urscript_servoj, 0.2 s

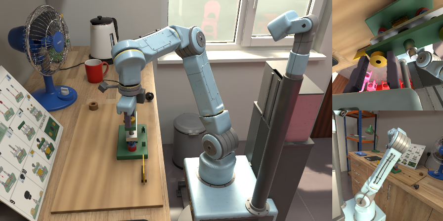R joints 55 26 107 96 -62 112 -151, 397 130 152, 1 0 -100, -23 -97 0, 37. Torso joints 325. Base. Camera 358 889 664, -8 -84 -54, -100 8 1
servoj([0.9565, 0.4556, 1.8650, 1.6680, -1.0815, 1.9621, -2.6336])
rq_move(124)
set_torso([0.325])
set_base([0.000, 0.000, 0.0000])

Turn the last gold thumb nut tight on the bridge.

servoj([0.9553, 0.4563, 1.8638, 1.6673, -1.0827, 1.9630, -2.6428])
set_base([0.000, 0.000, 0.0001])
